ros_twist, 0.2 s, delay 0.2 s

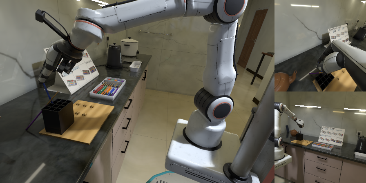R 682 263 1083, 41 37 -83, 72 -70 4, 0, tips 22 54 176, 23 77 179, 9 63 96, -14 59 85, -30 58 77. Base. Camera 162 647 1309, 31 -85 -42, -92 -37 9

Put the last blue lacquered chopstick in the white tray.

twist: {linear: {x: 0.005, y: 0.015, z: 0.076}, angular: {x: 0.00, y: 0.00, z: 0.00}}
gripper: {position: 0.000}
thumb: {thumb_x: 0.000, thumb_y: 0.000, thumb_z: 0.000}
index: {index_x: 0.000, index_y: 0.000, index_z: 0.000}
middle: {middle_x: 0.000, middle_y: 0.003, middle_z: -0.006}
ring: {ring_x: -0.002, ring_y: 0.005, ring_z: -0.004}
little: {little_x: 0.000, little_y: 0.002, little_z: -0.005}
cmd_vel: {linear: {x: 0.000, y: 0.000}, angular: {z: 0.00}}
